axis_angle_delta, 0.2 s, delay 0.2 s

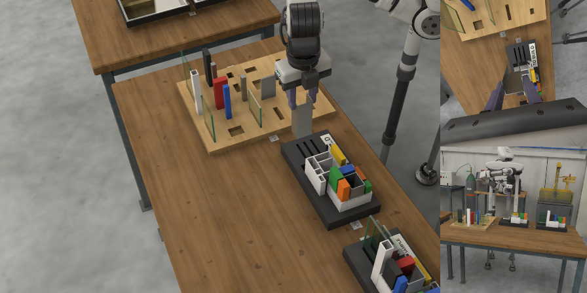R 693 87 239, -4 -4 -100, -99 13 4, 39. Base. Camera 1192 811 1071, -25 -62 -74, -89 45 -8

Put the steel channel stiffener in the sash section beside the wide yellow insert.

position: -2.6 7.1 -2.4; rotation: -0.38 0.93 0.03 0.8; gripper: 0.0
base: 0.0 0.0 0.0
